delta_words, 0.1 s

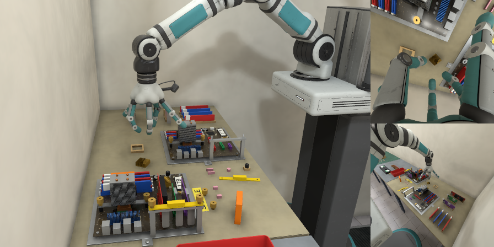R -115 406 967, 0 100 0, -41 0 -91, 48, tips 0 -32 147, 110 -36 132, 18 26 146, -19 26 146, -112 -36 130. Base. Camera 1332, 0 38 93, 100 -1 0

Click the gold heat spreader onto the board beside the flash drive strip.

R left 18 down 17 near 14 ccw 3 open 1t500500499i504499496m500500500r500500500l498499499 B500500500
